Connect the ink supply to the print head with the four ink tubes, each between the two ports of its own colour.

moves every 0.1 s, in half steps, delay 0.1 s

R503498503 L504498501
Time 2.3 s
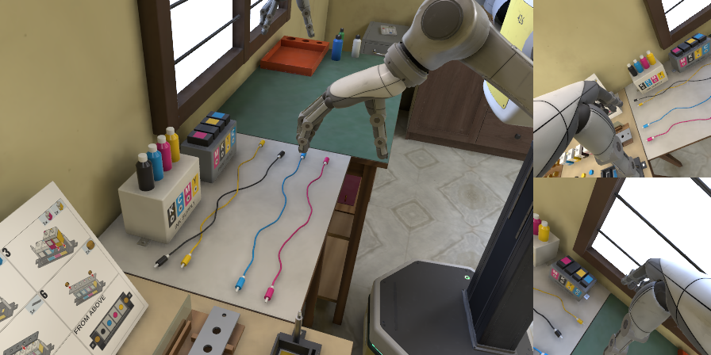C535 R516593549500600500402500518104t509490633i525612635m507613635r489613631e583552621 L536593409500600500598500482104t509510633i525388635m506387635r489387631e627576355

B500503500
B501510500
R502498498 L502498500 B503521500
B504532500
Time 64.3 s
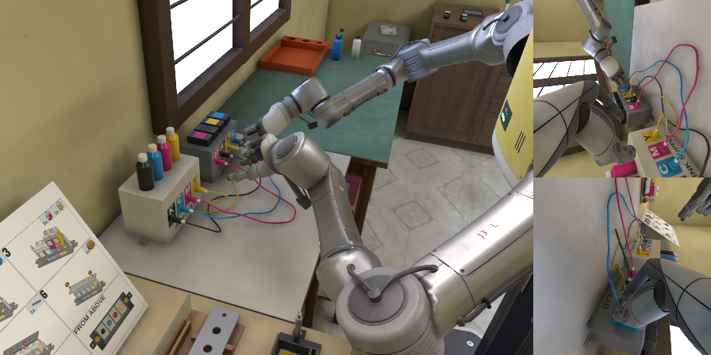C535 R490667530422557525470500405000t517540635i517561636m507547580r489543571e614617574 L492639454423559526468500405031t513482634i516417636m507453580r489456571e543607334

R501498502t500507498i501492498m500500496r500500497
R499496503t500505499i501494499m500500497r500500497
R496496502m500500497r500500497
R493498503t500507498i501493498m500500497r500501497
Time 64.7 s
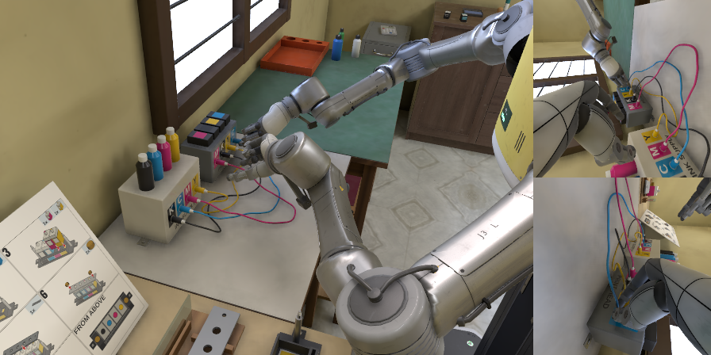C535 R490667530422557524470500405000t517540634i518560636m507547575r489543567e614617574 L492639454423559526468500405031t513482634i516417636m507453580r489456571e543607334

R488498503500500500500t501507498i501493498m500500497
R486498503t501508498m500500497r500501498
R485498506t501508498
R483500507t501508498
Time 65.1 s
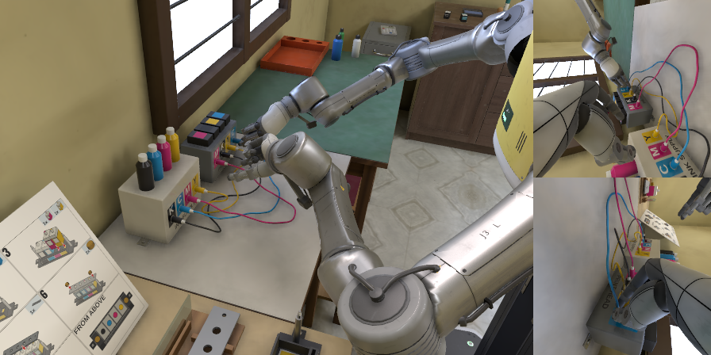C535 R489667530422558524470500405000t517540634i518559636m507548572r489545564e613617574 L492639454423559526468500405031t513482634i516417636m507453580r489456571e543607334

R480500508t501508498m500500501 L500500500
R478500509t501508498r500500501
Rt501508498
hold
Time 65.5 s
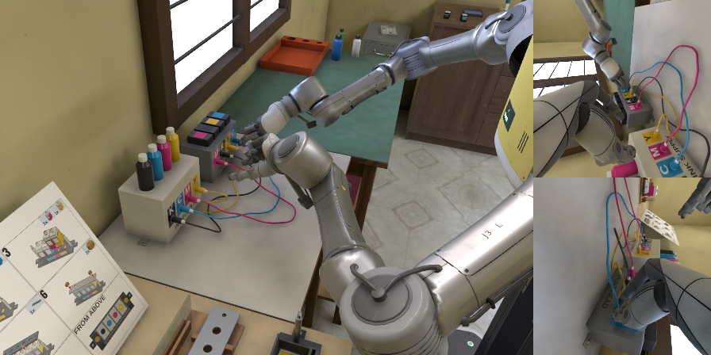C535 R489667530422558524470500405000t517540634i518559636m507548572r489545564e612616574 L492638454423559526468500405031t513482634i516417636m507453580r489456571e543607334

hold
R489500505t501506498m500500501
R496498502500500500500t500501499i500500499m500500502r500499503
R500496500t499494500i499508500m500500506r500499506
R504494498t498491500i498511500m500500506r500499506
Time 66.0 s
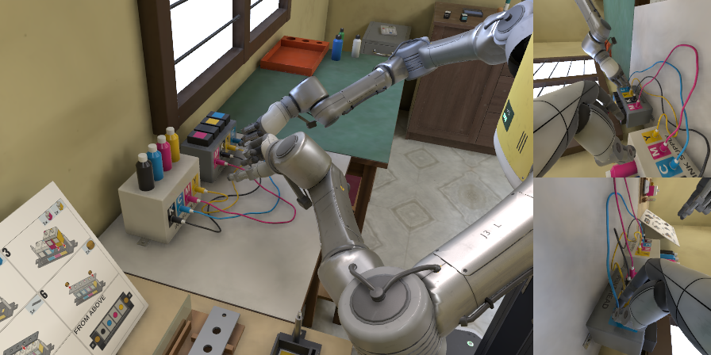C535 R489667530422558524470500405000t517539634i518559635m507547573r489544565e613616574 L492639454423559526468500405031t513482634i516417636m507453580r489456571e543607334

R513480495t498491500i498511500m500499504
R526464489t500499500i500502500m499500502
R543446484t500499500i500501500
R555436482t500496500i500504500m500500501
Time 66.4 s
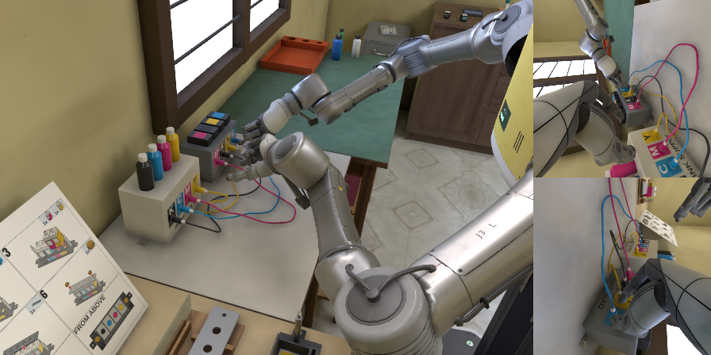C535 R491663529422558524470500405011t515531634i516570635m507547579r489543571e615615576 L491639454423559526468500405031t513482634i516417636m507453580r489456571e543607334

R561432480t499492500i500508500
R563434481t498490500i499510500
R565436480t498491500i499509500
R564440478
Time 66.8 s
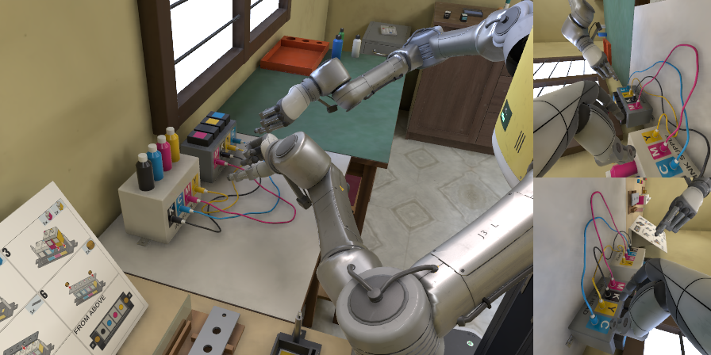C535 R504650526422558524470500405022t514524634i517577635m507547580r489543571e624609581 L492639454423559526468500405031t513482634i516417636m507453580r489456571e543607334

R555452482i500503500
R540464486
R520480492
hold
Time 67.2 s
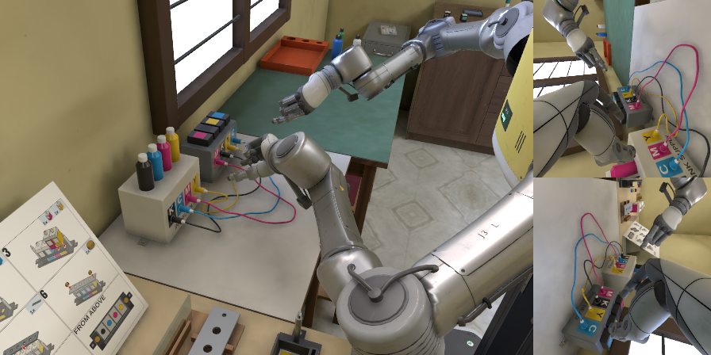C535 R515640522422558524470500405030t513519634i516583635m507547580r489543571e631603585 L492639454423559526468500405031t513482634i516417636m507453580r489456571e543607334

hold
hold
hold
hold
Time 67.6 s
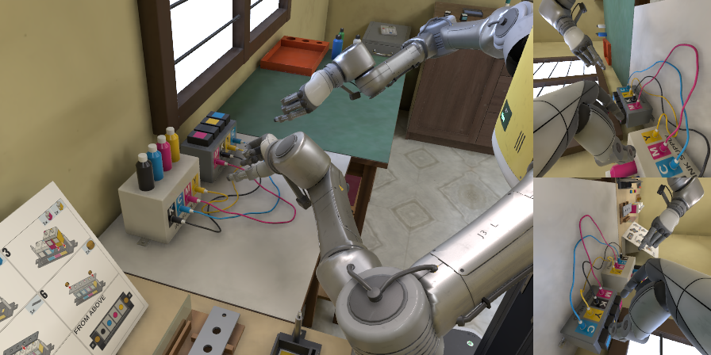C535 R515639522422558524470500405030t513519634i516583635m507547580r489543571e631603585 L492639454423559526468500405031t513482634i516417636m507453580r489456571e543607334

hold
hold
hold
hold
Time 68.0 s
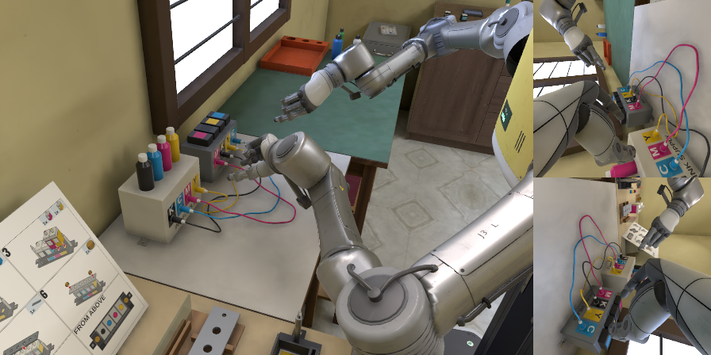C535 R515639522422558524470500405030t513519634i516583635m507547580r489543571e631603585 L492639454423559526468500405031t513482634i516417636m507453580r489456571e543607334

hold
hold
hold
hold
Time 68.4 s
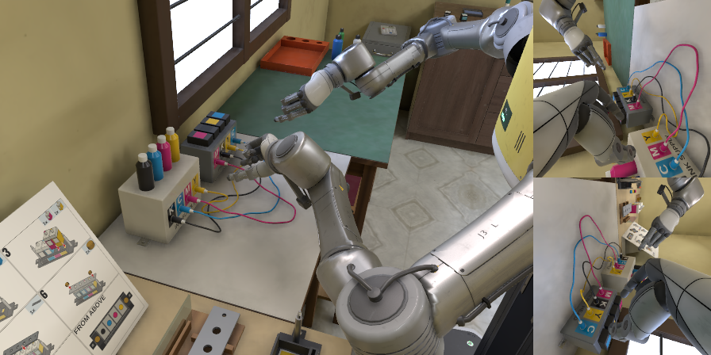C535 R515639522422558524470500405030t513519634i516583635m507547580r489543571e631603585 L492639454423559526468500405031t513482634i516417636m507453580r489456571e543607334

done
